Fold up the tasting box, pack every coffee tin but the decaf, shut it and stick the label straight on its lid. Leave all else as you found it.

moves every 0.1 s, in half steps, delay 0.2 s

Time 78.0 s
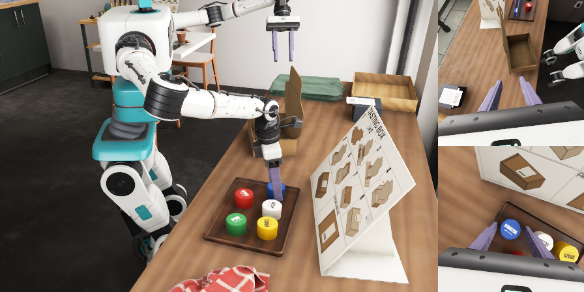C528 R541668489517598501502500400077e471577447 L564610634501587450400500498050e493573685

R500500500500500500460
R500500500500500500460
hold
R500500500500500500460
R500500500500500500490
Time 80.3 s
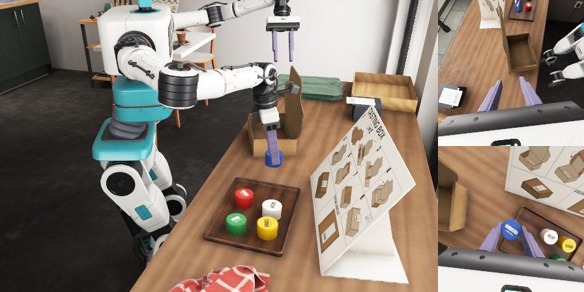C528 R540648508518598500502500400052e477572451 L564610634501587450400500498050e493573685

R507482615
R520492614 L500500500
R527498613
R530500613e565494595
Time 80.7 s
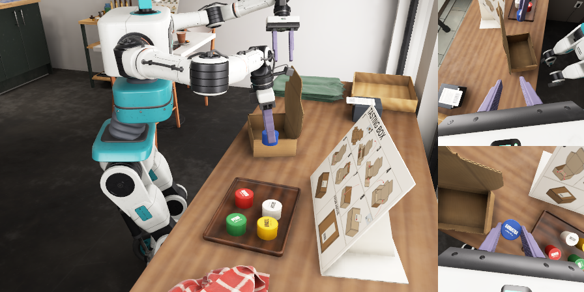C528 R542643536517599500502499400052e499570469 L564609634501587450400500498050e493574684

R531502615
R533502613
R533502613
R534502612
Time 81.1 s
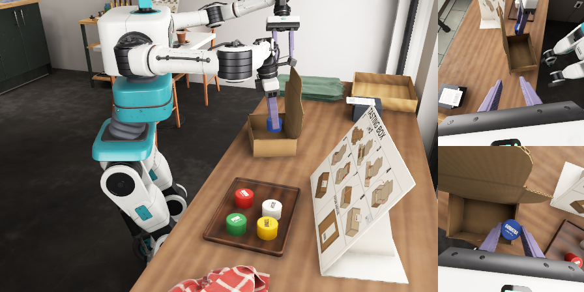C528 R547644559517599500502499400052e509569485 L564609633501587450400500498050e493573684

R533504611e520502611
R530512605
R520546576
R509582543
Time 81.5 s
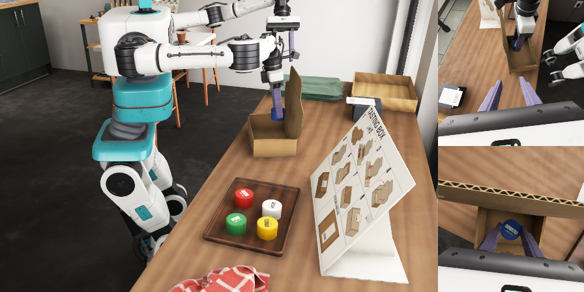C528 R554645583517599500502499400052e516571510 L564610634501587450400500498050e493574684

R506590516
R504578502
R501560499e497526506
R499544499500500500513
